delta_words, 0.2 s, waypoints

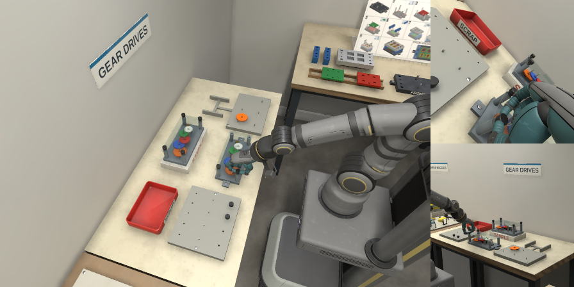R 68 736 514, -4 100 1, -95 -4 30, 1, tips 15 30 90, 15 51 91, 5 36 57. Base. Camera 791, -1 75 66, 100 1 0

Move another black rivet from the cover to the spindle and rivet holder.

R up 16 away 1 tipaway 0 close 1t502516490i504484489m500500497 B500500500
